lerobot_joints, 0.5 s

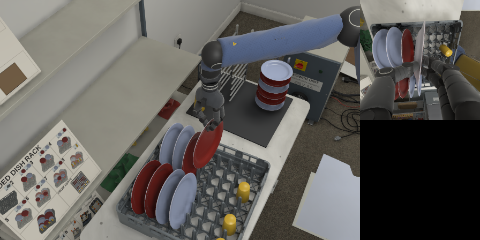R joints 118 28 -123 91 -71 31 -45, 823 -179 1087, -10 7 -99, -96 -26 8, 0, tips 0 -12 174, 15 8 177, -15 6 178. Torso joints 720. Base. Camera 168 545 2219, 50 -43 -75, -67 -74 -1
{"j1.pos": 118.4, "j2.pos": 28.5, "j3.pos": -122.8, "j4.pos": 91.2, "j5.pos": -70.8, "j6.pos": 31.0, "j7.pos": -45.3, "grip.pos": 0, "thumb_x.pos": 0.0, "thumb_y.pos": -12.4, "thumb_z.pos": 173.7, "index_x.pos": 15.2, "index_y.pos": 7.6, "index_z.pos": 177.0, "middle_x.pos": -15.2, "middle_y.pos": 6.1, "middle_z.pos": 178.0, "t1.pos": 720.2, "forward.pos": 0.0, "left.pos": 0.0, "turn_left.pos": 0.0}

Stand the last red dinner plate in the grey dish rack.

{"j1.pos": 119.1, "j2.pos": 27.2, "j3.pos": -124.0, "j4.pos": 90.6, "j5.pos": -69.7, "j6.pos": 30.7, "j7.pos": -51.0, "grip.pos": 0, "thumb_x.pos": 0.0, "thumb_y.pos": 2.6, "thumb_z.pos": 167.8, "index_x.pos": 15.2, "index_y.pos": -12.0, "index_z.pos": 166.3, "middle_x.pos": -15.2, "middle_y.pos": -16.6, "middle_z.pos": 165.1, "t1.pos": 719.4, "forward.pos": 0.0, "left.pos": 0.0, "turn_left.pos": 0.0}
